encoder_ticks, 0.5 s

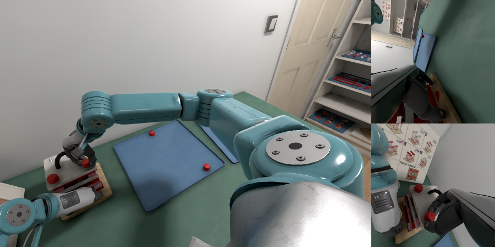R joints 72 51 -65 107 52 -71 42, 556 -226 145, -1 -1 -100, 98 20 -1, 22, tips 14 29 124, 24 66 125, 6 66 125. L joints 71 -6 -84 51 91 -38 -82, 540 -167 23, 46 -22 -86, 40 92 -2, 46, tips 10 -5 124, 13 -88 125, 6 -43 73. Torso joints 290. Base. Head -59 37. Camera 118 -74 560, 41 -68 -60, -86 -52 0
2867,2626,1307,3260,2637,1242,2523,22,14,29,124,24,66,125,6,66,125,2860,1981,1090,2623,3089,1618,1117,46,10,-5,124,13,-88,125,6,-43,73,290,0,0,2048,1378,2471

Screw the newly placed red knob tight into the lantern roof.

2906,2589,1323,2987,3143,1280,1602,28,14,25,124,23,68,125,6,67,125,2852,1972,1091,2599,3095,1612,1100,45,16,-5,124,15,-87,126,6,-43,72,290,0,0,2048,1379,2471
